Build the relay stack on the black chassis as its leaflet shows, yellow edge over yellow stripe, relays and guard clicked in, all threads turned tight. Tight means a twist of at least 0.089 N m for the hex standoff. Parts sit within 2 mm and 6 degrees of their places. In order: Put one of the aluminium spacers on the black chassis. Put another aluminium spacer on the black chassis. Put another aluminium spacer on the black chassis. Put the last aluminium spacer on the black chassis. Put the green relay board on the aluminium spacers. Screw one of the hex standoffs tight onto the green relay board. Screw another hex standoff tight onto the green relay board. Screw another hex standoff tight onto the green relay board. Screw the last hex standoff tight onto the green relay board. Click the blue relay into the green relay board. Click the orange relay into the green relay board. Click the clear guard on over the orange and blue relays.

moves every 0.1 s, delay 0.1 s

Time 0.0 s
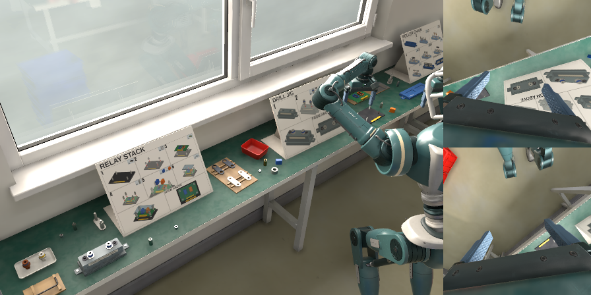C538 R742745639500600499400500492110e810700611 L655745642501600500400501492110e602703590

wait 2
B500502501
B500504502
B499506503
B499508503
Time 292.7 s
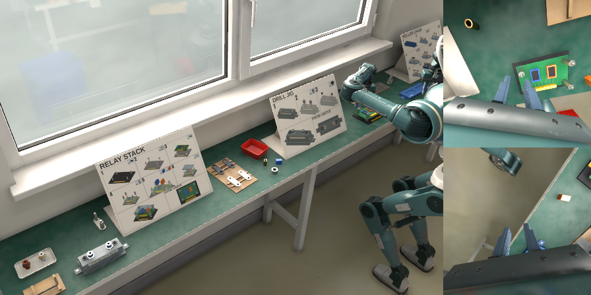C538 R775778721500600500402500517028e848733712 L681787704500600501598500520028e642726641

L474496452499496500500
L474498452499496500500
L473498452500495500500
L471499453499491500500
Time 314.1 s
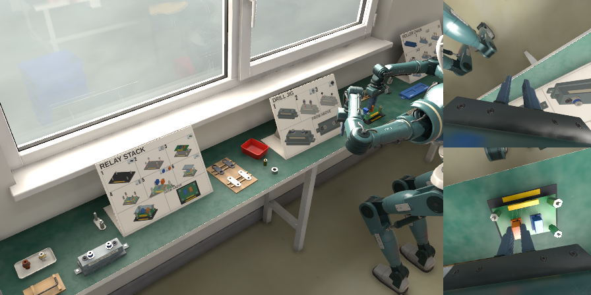C538 R705798719500600500421500439015e778742733 L645777628501600500401501517024e631730555

R500504500
hold
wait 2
R501503501
R501506501
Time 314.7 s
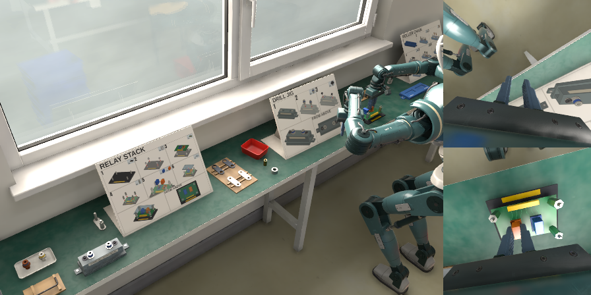C538 R704799719500600500421500439015e778743733 L645777628501600500401501517024e631730555

R501508501 L500500500
R501510501
R501511501
R501512501
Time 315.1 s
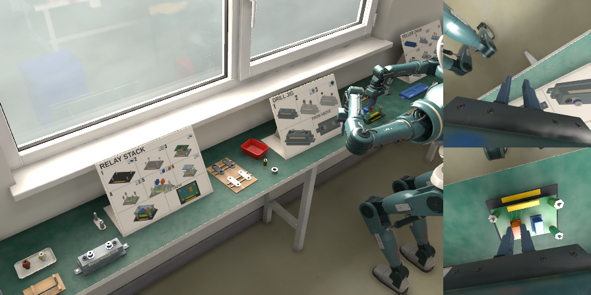C538 R704799719500600500421500439015e778743733 L645777627501600500401500517024e631730555

R501511501
hold
R501507501
R501503501
R501502501
R501501501
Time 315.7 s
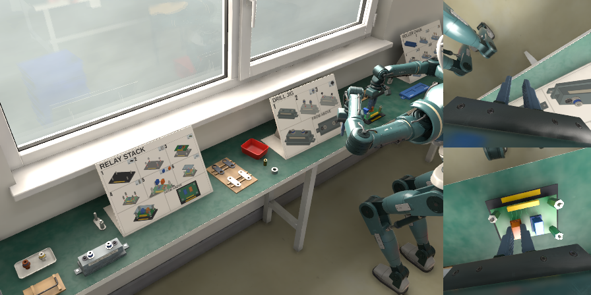C538 R704799719500600500421500439015e778743733 L645777628501600500401501517024e631730555

hold
hold
R501500501
R501499501 L500500500
R501498501
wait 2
R501498501500500499510
R501498501500500499509
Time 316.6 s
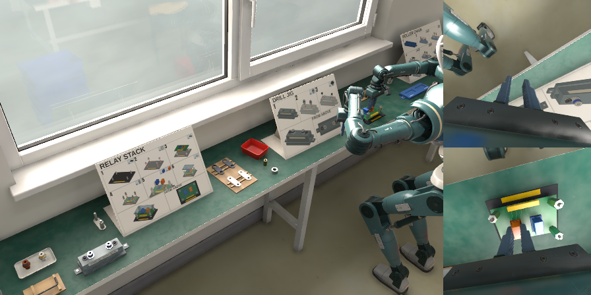C538 R704799719500600501421500439016e778743733 L645777628501600500401501517024e631730555

hold
hold
R500498499
R500494499
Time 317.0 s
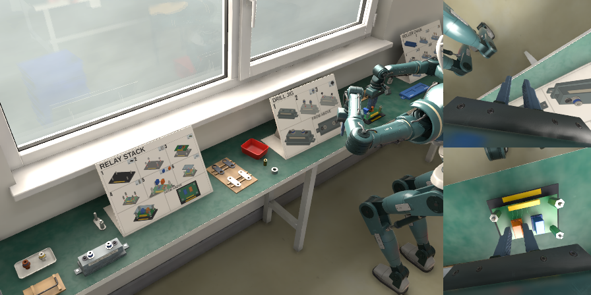C538 R705798719501600500421501439024e778742733 L645777628501600500401501517024e631730555

R500487500
R500478500
R504476510500508500540
R511482528500521500540
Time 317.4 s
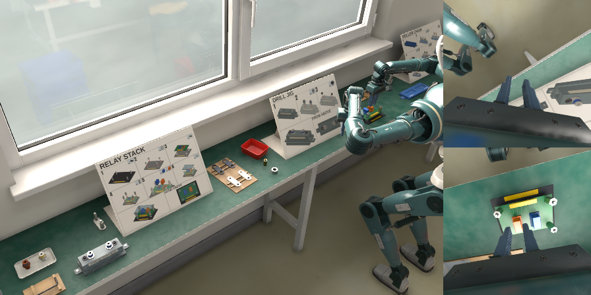C538 R705791721500600501418501443026e778739733 L645777627501600500401501517024e631730555

R518489543500531500540
R520494548500534500540
R520496548500535500540
R520498548500535501540
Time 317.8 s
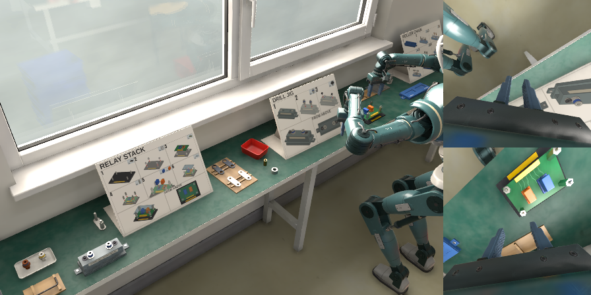C538 R713787740501600500401501487062e787737735 L645777628501600500401501517024e631730555

R520498548500535501535
R520498548500535500500
R520497548500535500500
R520497547500535500500
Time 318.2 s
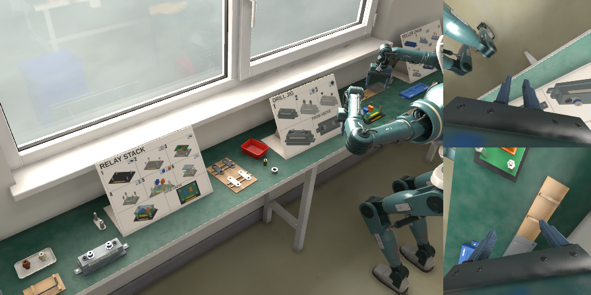C538 R722786761500600500408500539097e791737735 L645777628501600500401501517024e631730555

R519499546500534500500
R518501544501532500500
R514505536501526500500
R509510523501516500500
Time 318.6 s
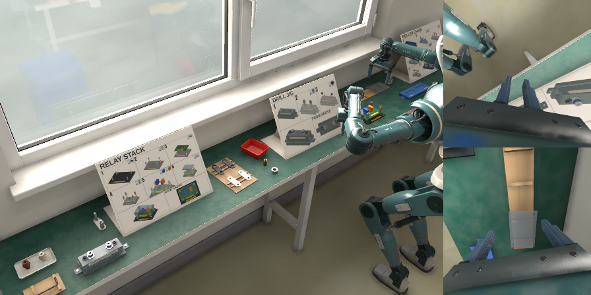C538 R729787779500600500435500576097e789736735 L645777628501600500401501517024e631730555

R504511511501508500500
R501507504
R500503500500500500500
hold
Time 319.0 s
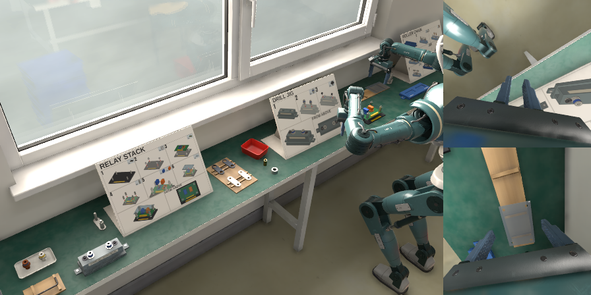C538 R731790782500600500441500581097e788737735 L645777628501600500401501517024e631730555

R499501500
hold
hold
hold
R503508501500501500500
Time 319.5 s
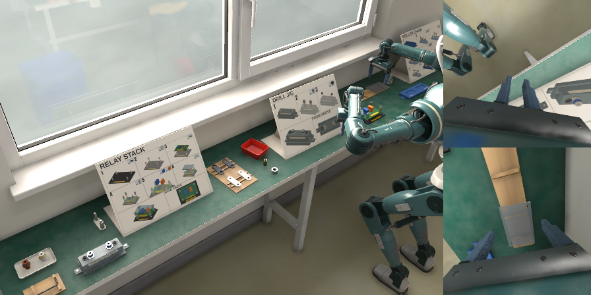C538 R730790782500600500441500581097e788737735 L645777628501600500401501517024e631730555

R505517503500502500500
R508528506500503501500
R509533507500503501500
R507530505500502500500
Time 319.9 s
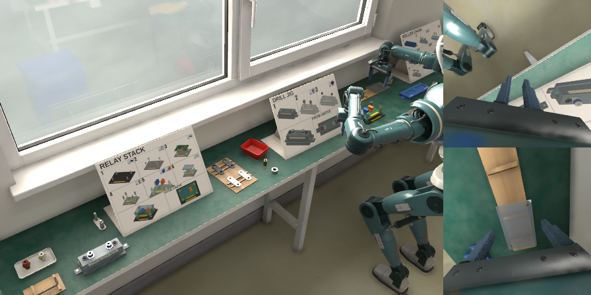C538 R733799783500600500443500582097e789742734 L645777628501600500401501517024e631730555

R502520502
R500509500
hold
hold
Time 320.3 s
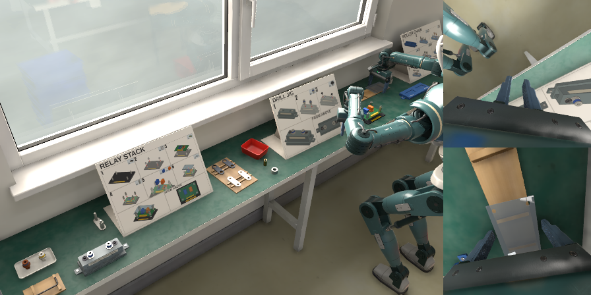C538 R734806784500600500444500583097e789744734 L645777628501600500401501517024e631730555

R500500500500501500473
hold
R500500500500500500500
hold
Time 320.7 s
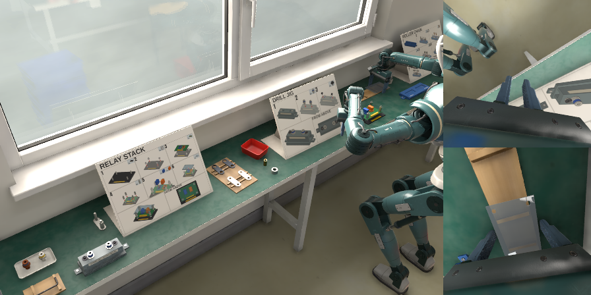C538 R734806784500600500445500583083e789744734 L645777628501600500401501517024e631730555

hold
hold
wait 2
R500496500
R500491500
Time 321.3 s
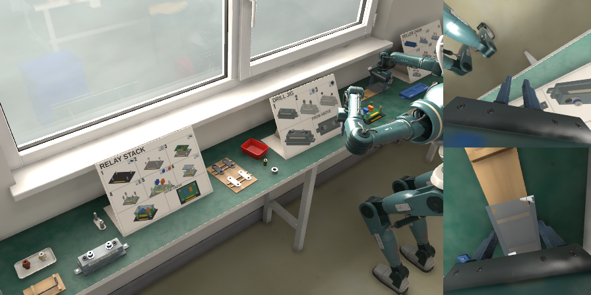C538 R734806784500600500445500583081e789744734 L645777628501600500401501517024e631730555

R500481500
R499474498
R494467489
R487466477500499500500
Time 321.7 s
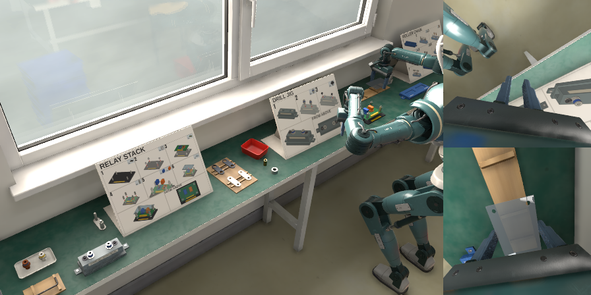C538 R733795782500600500445500583081e791740735 L645777628501600500401501517024e631730555

R481474465
R477486458e501492501
R474494455499499500500
R473497454499498500500
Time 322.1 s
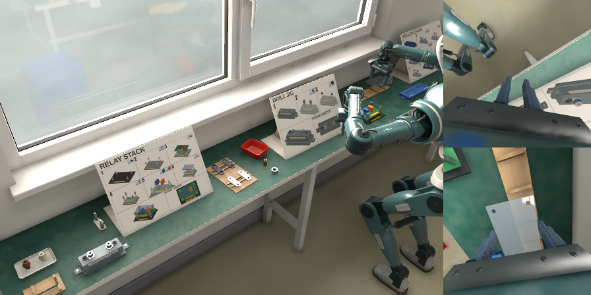C538 R723788766500600501444499583081e792737735 L645777628501600500401501517024e631731555

R474499453
R474499453500499500500
R474499453500499500500
R473498454499498500500
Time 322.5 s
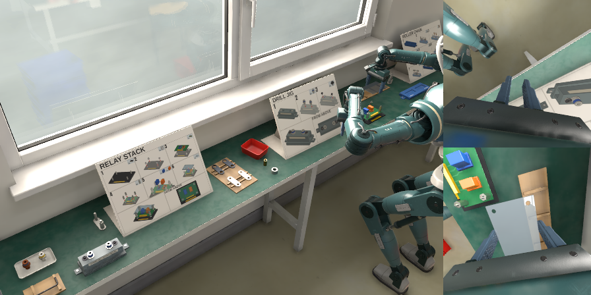C538 R712787746500600501442499581081e786737734 L645777628501600500401501517024e631731555

R473498454
R474499454500499500500
R476501456500499500500
R477504460
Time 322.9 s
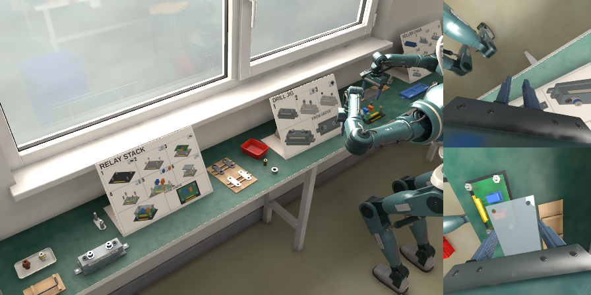C538 R700787724500600500440500580081e775737733 L645777628501600500401501517024e631731555

R483508471500499500500
R490511483500499500500
R496509493
R499505499
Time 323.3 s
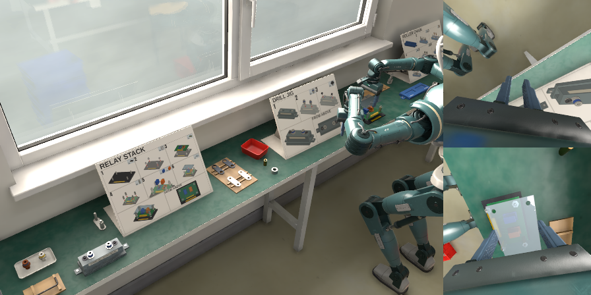C538 R696790718500600500440500580081e769739731 L645777628501600500401501517024e631731555

R500502500
hold
hold
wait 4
R503501498
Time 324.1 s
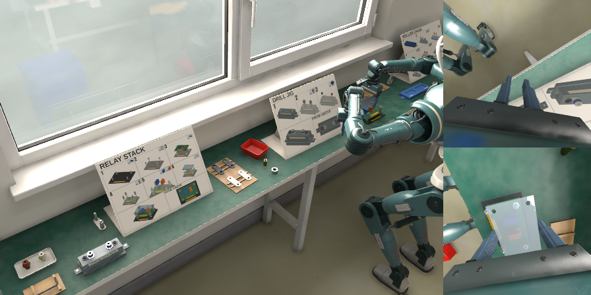C538 R696791718500600500440500580081e770739731 L645777628501600500401501517024e631731555

R505503496
R507504493
R508503492
R507502494499501500500
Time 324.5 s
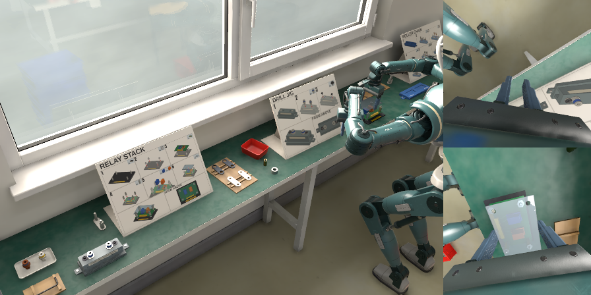C538 R699792715500600500440500580081e772740732 L645777628501600500401501517024e631731555

R505503496
R502503498
R501503499
R500504500
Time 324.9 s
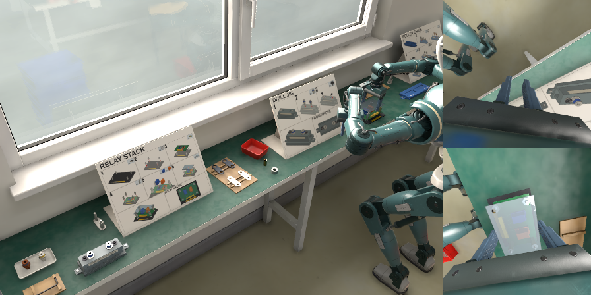C538 R700793714500600499440500580081e773741732 L645777628501600500401501517024e631731555

R500505500
R500505500
R500504500
R500504500
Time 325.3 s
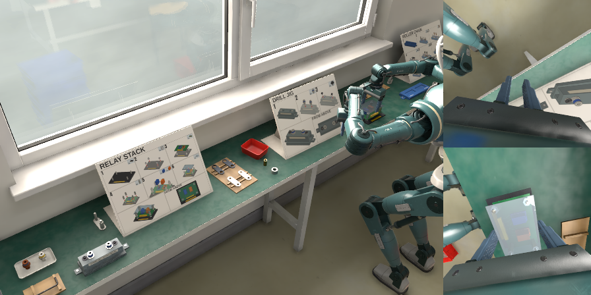C538 R700795714500600499440500580081e773742732 L645777628501600500401501517024e631731555

R500504500
hold
hold
R500505500
R500508500
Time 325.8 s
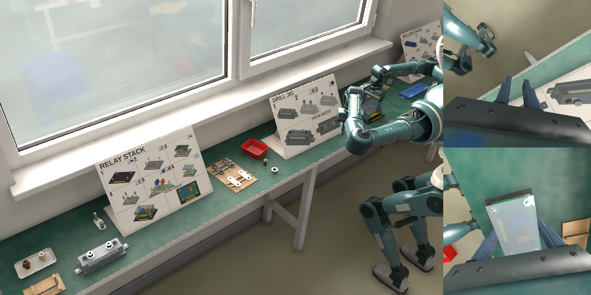C538 R700796714500600500440500580081e773742732 L645777628501600500401500517024e631731555

R500511500
R500514500
R500515500
R500515501
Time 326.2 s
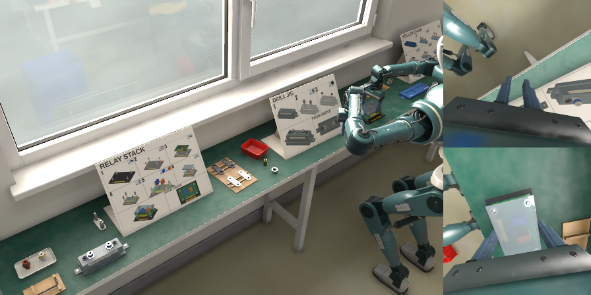C538 R700796714500600500440500580081e773743732 L645777627500600501401500517024e631731555

hold
R500514501
R500510501
R500505501
R500503501
R500502501
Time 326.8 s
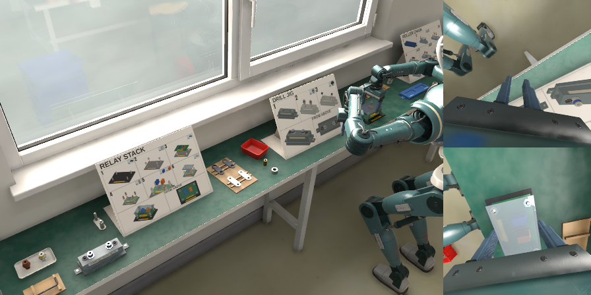C538 R700796714500600500440500580081e773743732 L645777627501600500401501517024e631731555

R500501501
hold
hold
R500500501
R500499501
hold
R500498501
hold
hold
R500498501500500500512
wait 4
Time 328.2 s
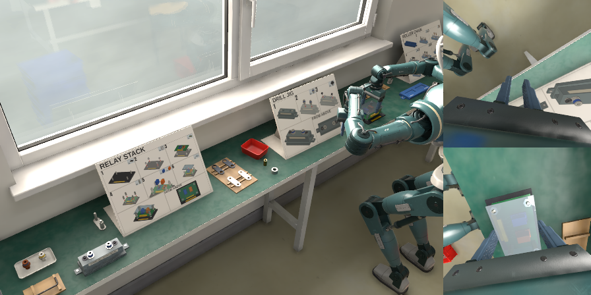C538 R700796714500600500440500580081e773742732 L645777628501600500401501517024e631731555

hold
hold
hold
R500497499
R500490499
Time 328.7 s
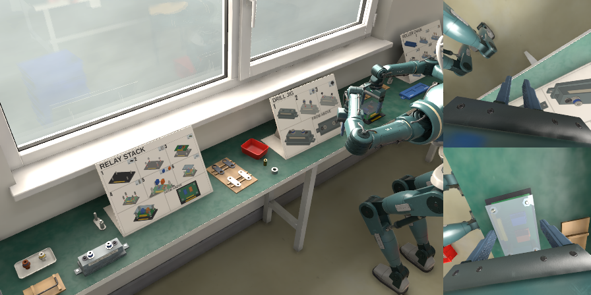C538 R700796714500600500440500580093e773742732 L645777628501600500401501517024e631731555

R503480495
R509470488
R515465481
R519465475
